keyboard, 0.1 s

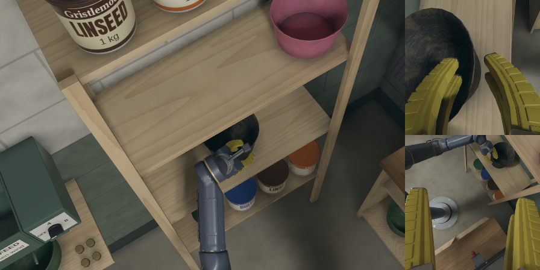R 378 815 440, -61 79 7, 15 3 99, 110. L -32 1468 668, 42 70 58, 60 26 -76, 36. Camera 2356, -10 89 45, 99 12 0

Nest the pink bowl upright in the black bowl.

L> a3 r16 s11 z17
